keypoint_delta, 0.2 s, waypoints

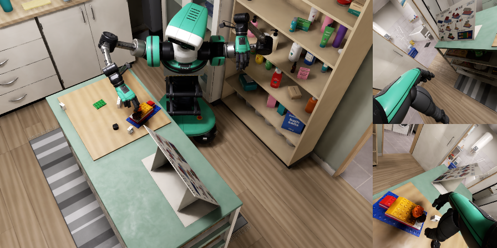R -273 1275 1157, 0 100 -2, 73 -1 -68, 57, tips 15 11 125, 24 82 126, 6 82 125, -10 40 62, -21 40 56. L 290 1135 1360, 0 100 -1, -6 1 100, 96, tips 15 12 123, 21 -106 124, 4 -106 125, -13 -107 122, -28 -104 102. Base. Camera 1412, 1 78 63, 100 -1 0

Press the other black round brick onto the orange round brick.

R459503470505499513494499490t500501500i500501500m500500500r500500502l500500502 L500500499499501501499501501t500500500 B500500500
